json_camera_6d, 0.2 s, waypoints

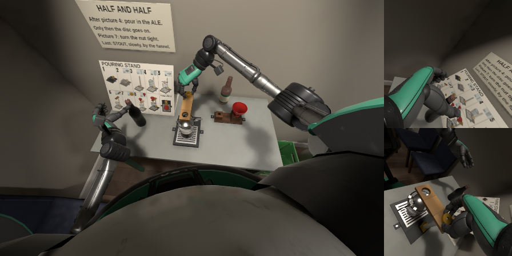R -16 -163 612, 1 46 89, -94 31 -15, 21, tips 14 29 124, 23 65 125, 5 65 124, -9 40 61, -21 39 55. L -312 -86 518, 11 -71 70, 99 10 -5, 88, tips 15 5 124, 21 -98 126, 4 -98 125, -13 -98 121, -28 -97 106. Base. Head -14 60. Camera 703, 0 -49 -87
{"right": {"position": [-0.016, -0.163, 0.612], "rotation": [0.348, 0.831, -0.434, -0.938, 0.313, -0.152], "gripper": 0.021, "thumb": [0.014, 0.029, 0.124], "index": [0.023, 0.065, 0.125], "middle": [0.005, 0.065, 0.124], "ring": [-0.009, 0.040, 0.061], "little": [-0.021, 0.039, 0.055]}, "left": {"position": [-0.312, -0.086, 0.518], "rotation": [0.035, -0.700, -0.713, 0.994, 0.101, -0.051], "gripper": 0.088, "thumb": [0.015, 0.005, 0.124], "index": [0.021, -0.098, 0.126], "middle": [0.004, -0.098, 0.125], "ring": [-0.013, -0.098, 0.121], "little": [-0.028, -0.097, 0.106]}, "base": [0.000, 0.000, 0.000], "head": [-0.240, 1.054]}

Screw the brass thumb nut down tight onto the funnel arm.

{"right": {"position": [-0.017, -0.165, 0.612], "rotation": [-0.134, 0.878, -0.459, -0.991, -0.117, 0.064], "gripper": 0.006, "thumb": [0.018, 0.052, 0.116], "index": [0.022, 0.052, 0.121], "middle": [0.006, 0.054, 0.120], "ring": [-0.009, 0.040, 0.060], "little": [-0.021, 0.039, 0.054]}, "left": {"position": [-0.312, -0.086, 0.518], "rotation": [0.034, -0.700, -0.713, 0.994, 0.100, -0.050], "gripper": 0.088, "thumb": [0.015, 0.004, 0.124], "index": [0.021, -0.097, 0.125], "middle": [0.004, -0.099, 0.125], "ring": [-0.013, -0.098, 0.121], "little": [-0.028, -0.098, 0.106]}, "base": [0.000, 0.000, 0.000], "head": [-0.239, 1.051]}
